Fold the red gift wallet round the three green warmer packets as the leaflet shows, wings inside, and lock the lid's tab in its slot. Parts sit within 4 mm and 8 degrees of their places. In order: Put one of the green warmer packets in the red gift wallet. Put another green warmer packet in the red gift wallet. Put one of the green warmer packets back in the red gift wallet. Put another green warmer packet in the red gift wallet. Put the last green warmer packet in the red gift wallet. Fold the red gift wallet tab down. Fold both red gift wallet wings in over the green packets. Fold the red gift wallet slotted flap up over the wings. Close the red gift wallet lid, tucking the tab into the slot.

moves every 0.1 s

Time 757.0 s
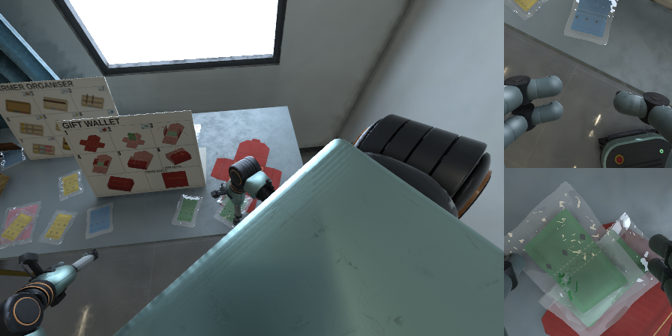C560 R478691319473596493464496593111t500433645i512561647m488563647e547632265 L382657267470582549586500551040t500529630i512472631m488472631e444630176

R500503498t500503500
Rt500504501m500498500
Rt500504501m500497500
R500503499m500496501
Rt500503501m500495501
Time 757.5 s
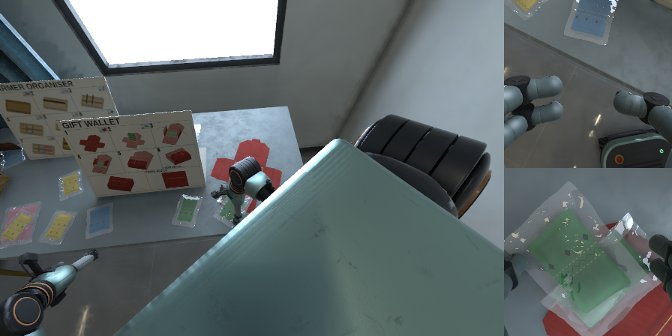C560 R478691319473596493464497593109t500436645i512561647m488564646e548632264 L382657266470582549586500551040t500529630i512472631m488472631e444630175

Rm500494501
Rt500503501
Rm500493502
hold
Rt500503501m500493502
Rm500492502
Rt500503500
Rt500503500m500491502
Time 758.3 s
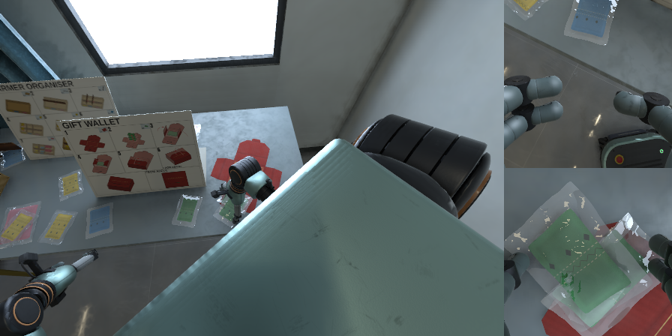C560 R478691319473596493464497593106t500438646i512561647m488563646e548632265 L382657266470582549586500551040t500529630i512472631m488472631e444630175

hold
hold
Rm500491501
hold
Rt500501500
